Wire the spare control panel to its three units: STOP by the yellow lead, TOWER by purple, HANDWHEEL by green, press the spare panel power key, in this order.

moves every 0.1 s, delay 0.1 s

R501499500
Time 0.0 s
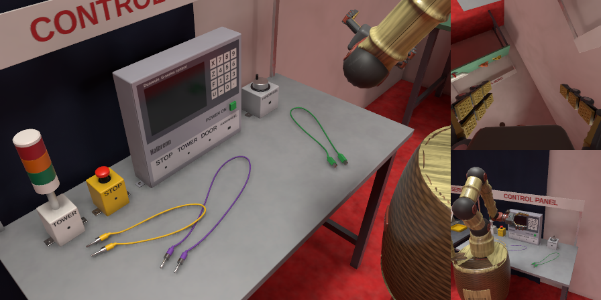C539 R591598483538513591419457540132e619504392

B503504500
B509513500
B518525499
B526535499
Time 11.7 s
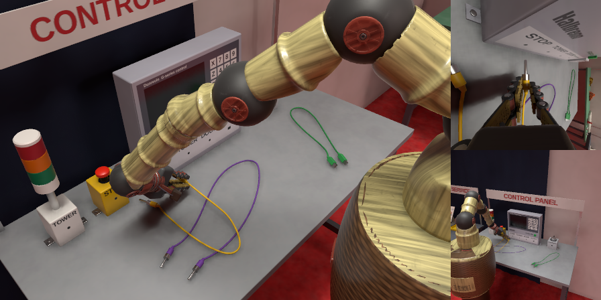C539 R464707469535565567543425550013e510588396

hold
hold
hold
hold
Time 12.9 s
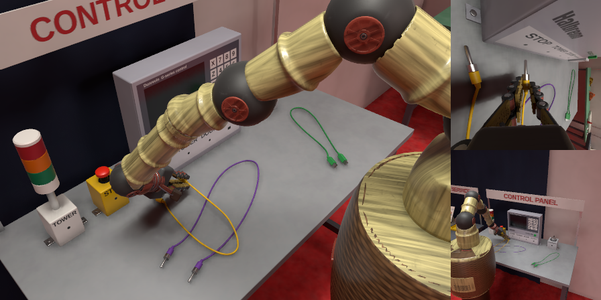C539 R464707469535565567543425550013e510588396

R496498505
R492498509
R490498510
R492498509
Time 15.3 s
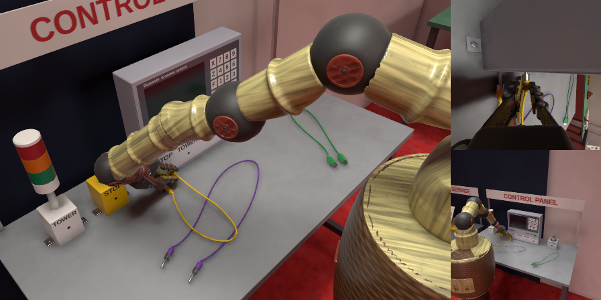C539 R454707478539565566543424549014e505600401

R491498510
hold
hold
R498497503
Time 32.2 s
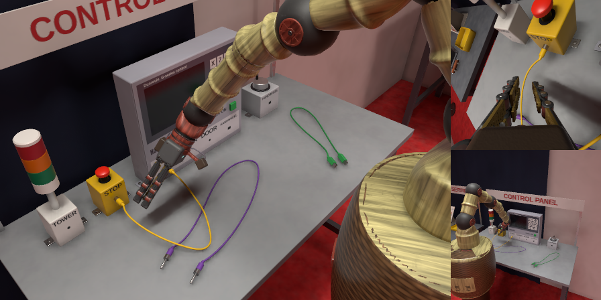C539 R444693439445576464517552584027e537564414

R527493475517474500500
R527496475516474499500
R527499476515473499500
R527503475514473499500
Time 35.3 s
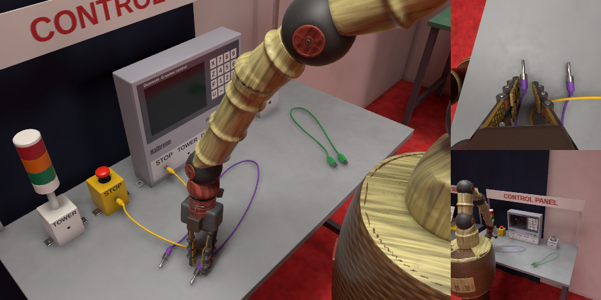C539 R481715403492598480408500540027e536559393

hold
R501502500
hold
hold
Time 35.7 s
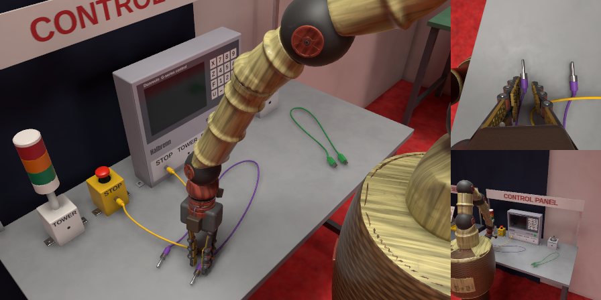C539 R481715403493598480408502540023e536559393

hold
hold
hold
hold
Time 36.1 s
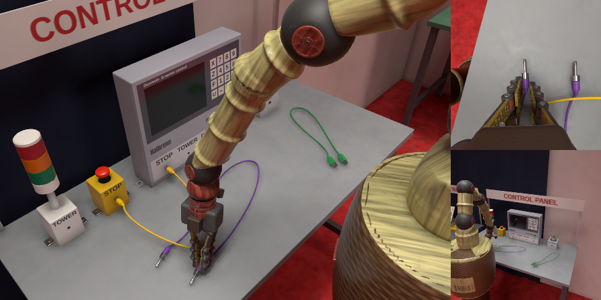C539 R481715403493598480408502540014e535559393

hold
hold
hold
hold
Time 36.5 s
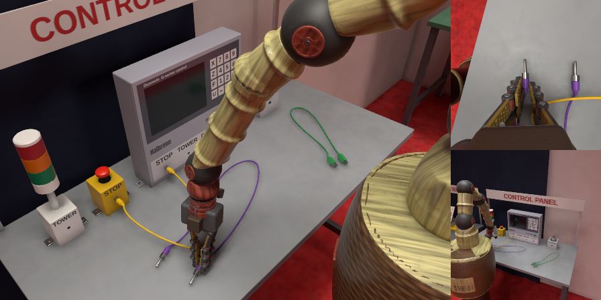C539 R481715403493598480408502540014e535559393

hold
hold
R499490501
R498478501500501502500
R494469498498506502500
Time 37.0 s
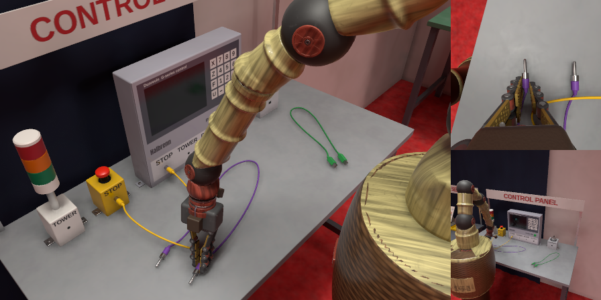C539 R481714403492598480408501540014e536558393

R489467496496512502500
R483471495494518502500
R478477494493522502500
R476480494492523502500
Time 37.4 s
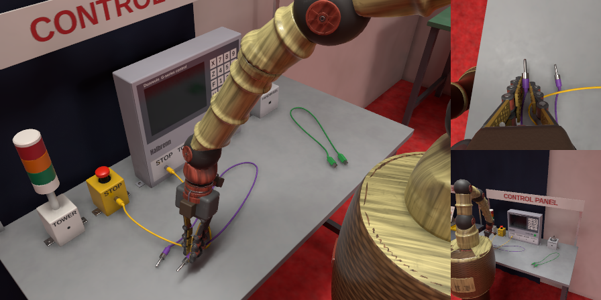C539 R476701402485596478416500555014e540549391

R476480495491522502500
R476483495491522502500
R476487494490522502500
R476492493489522502500
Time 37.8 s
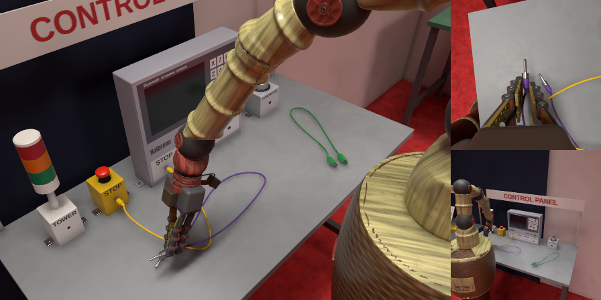C539 R464694399474593473440506580014e540546390

R474497494489522502500
R473503494488522501500
R473507494488521501500
R473509496487521501500
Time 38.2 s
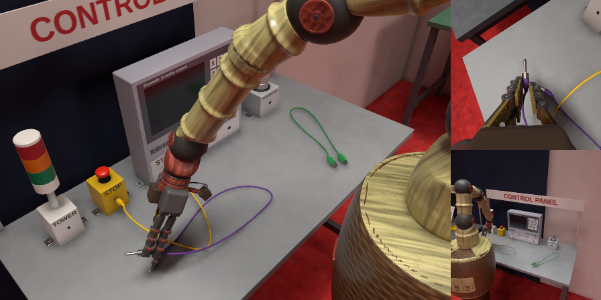C539 R452693397463588469469520593014e537550391

R474510498486521501500
R474509502486520501500
R474507505486520501500
R474505508485519501500
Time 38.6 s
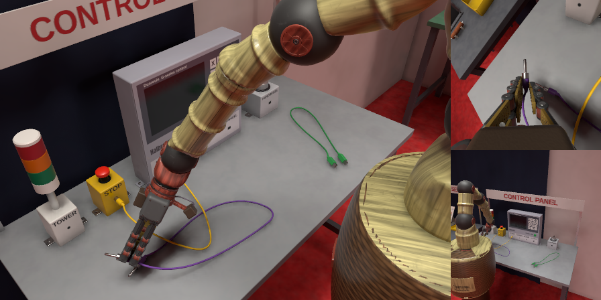C539 R441697395454582465495537593014e532559393

R474504511484519500500
R474504514484518500500
R474503515483518500500
R474503515482518499500
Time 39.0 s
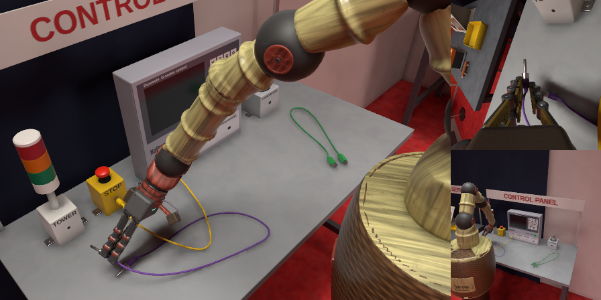C539 R429700399444573462521557579014e526569398

R473503516483516499500
R473505518486513499500
R474507520489510500500
R479507519494506500500
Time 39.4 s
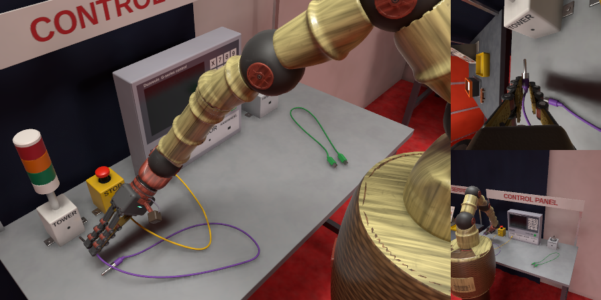C539 R415703407435563459540575553014e521579404

R485506515
R493502508
R500499502
Re484494507
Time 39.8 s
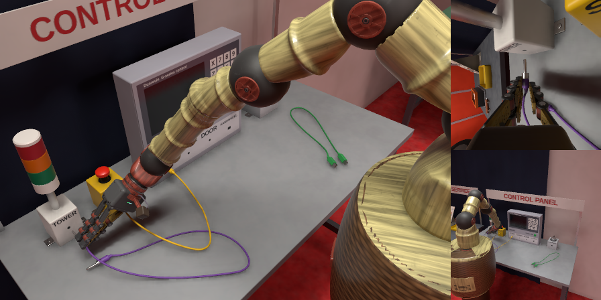C539 R408706414433561458542578546014e517586407

hold
Re483495508
R499499501
R495499503499500500500
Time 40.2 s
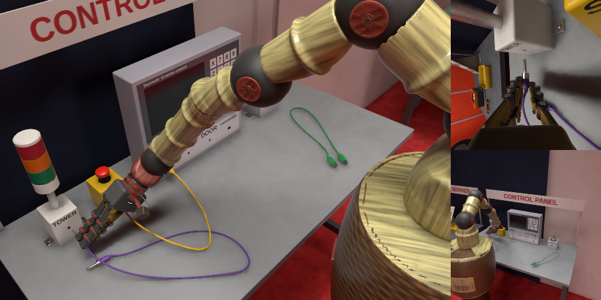C539 R408706414432561459542578546014e517586407

R492499506
R493499506
R494498506
R496497505
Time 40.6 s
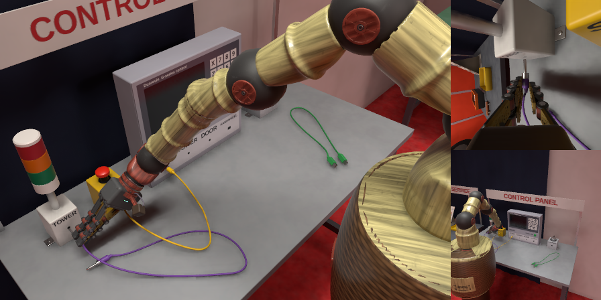C539 R405706416433561458542578546014e515589409

R496497505
R497498503
hold
R501498500
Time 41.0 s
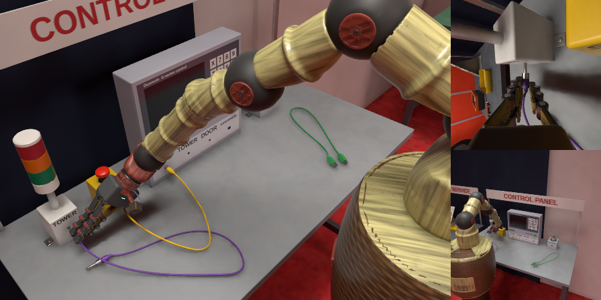C539 R402706418433561458542578546014e514590410

hold
hold
hold
hold
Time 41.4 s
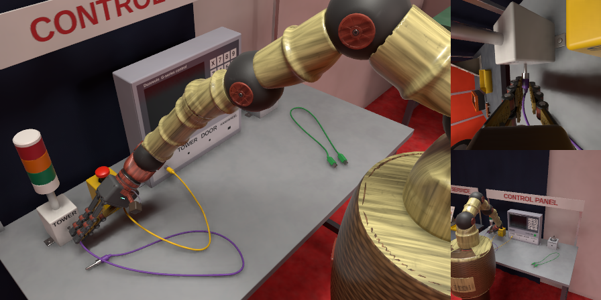C539 R402706418433561458542578546014e514590410

hold
R500498500
R496498505
R491498510
R487498513
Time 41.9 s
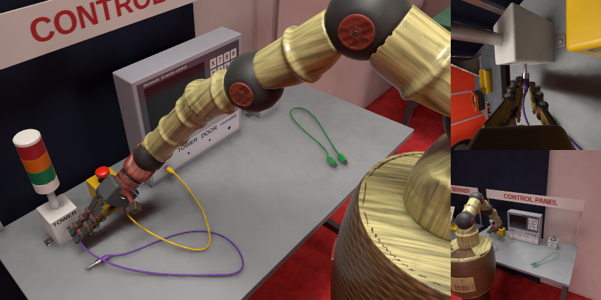C539 R402706419433561458542578546014e514591410

R487498514
R487498513
hold
hold
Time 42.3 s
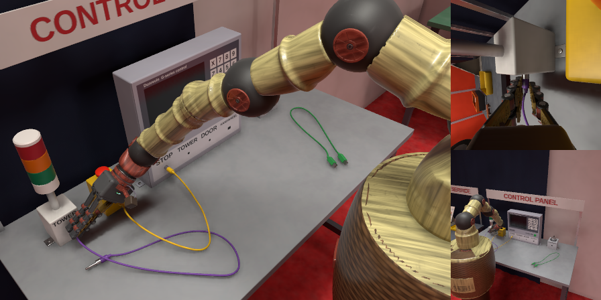C539 R398706422434561456542578546014e512595413

hold
hold
hold
R499498502
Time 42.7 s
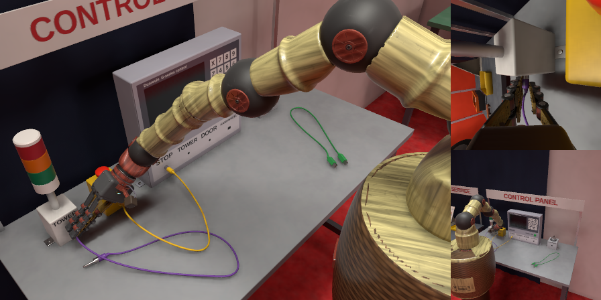C539 R398706422434561456542578546014e512595413

R502498499501503500514
R503498499
R503498499
hold
